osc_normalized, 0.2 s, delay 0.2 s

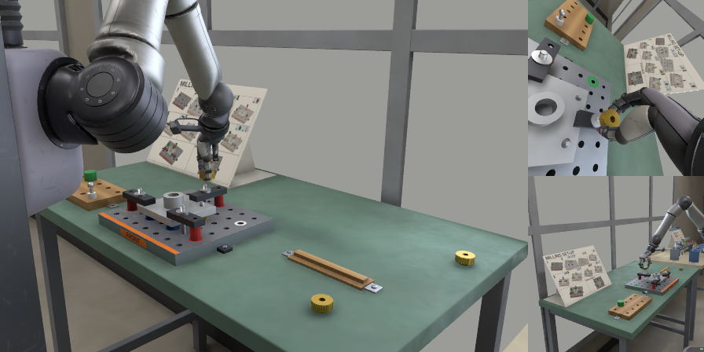R 506 -99 115, -1 -1 -100, 87 49 -1, 26, tips 13 19 104, 20 57 105, 5 58 105, -8 36 47. Base. Camera -497 -508 421, 93 25 -28, 26 -96 0

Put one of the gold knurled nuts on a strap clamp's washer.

[0.004, 0.003, 0.000, 0.000, 0.000, 0.000, 0.72, 0.000, 0.000, 0.000, 0.000, 0.000, 0.000, 0.000, 0.000, 0.000, 0.000, 0.000, 0.000, 0.000, 0.000, 0.000]
